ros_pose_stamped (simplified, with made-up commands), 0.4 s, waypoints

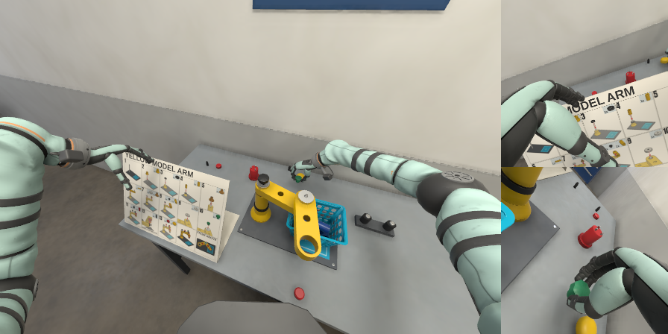R 606 -193 89, 1 -1 -100, 47 88 0, 19, tips 14 24 104, 20 55 104, 4 58 105. L 419 309 309, -3 -42 -91, -100 9 0, 81, tips 13 10 103, 18 -89 104, 3 -90 105. Base. Head 2 40. Camera 116 3 631, 72 2 -70, 3 -100 0
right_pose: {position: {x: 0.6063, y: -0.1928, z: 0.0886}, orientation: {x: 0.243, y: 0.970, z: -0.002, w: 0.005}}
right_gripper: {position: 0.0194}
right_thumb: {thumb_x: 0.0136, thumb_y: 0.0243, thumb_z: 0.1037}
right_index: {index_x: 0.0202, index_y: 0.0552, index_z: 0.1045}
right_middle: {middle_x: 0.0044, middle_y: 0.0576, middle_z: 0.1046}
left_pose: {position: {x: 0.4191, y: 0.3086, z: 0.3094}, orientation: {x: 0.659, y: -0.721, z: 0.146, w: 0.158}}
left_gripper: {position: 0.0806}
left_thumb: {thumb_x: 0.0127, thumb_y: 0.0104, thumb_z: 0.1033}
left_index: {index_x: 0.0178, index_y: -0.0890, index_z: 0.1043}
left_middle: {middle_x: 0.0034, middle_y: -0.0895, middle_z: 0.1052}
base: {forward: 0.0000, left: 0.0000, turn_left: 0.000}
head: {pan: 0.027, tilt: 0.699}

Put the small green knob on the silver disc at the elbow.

right_pose: {position: {x: 0.5638, y: -0.1812, z: 0.1785}, orientation: {x: 0.168, y: 0.986, z: 0.001, w: 0.007}}
right_gripper: {position: 0.0044}
right_thumb: {thumb_x: 0.0156, thumb_y: 0.0533, thumb_z: 0.0907}
right_index: {index_x: 0.0182, index_y: 0.0412, index_z: 0.0995}
right_middle: {middle_x: 0.0044, middle_y: 0.0406, middle_z: 0.0976}
left_pose: {position: {x: 0.4188, y: 0.3087, z: 0.3093}, orientation: {x: 0.659, y: -0.720, z: 0.146, w: 0.158}}
base: {forward: 0.0000, left: -0.0001, turn_left: 0.000}
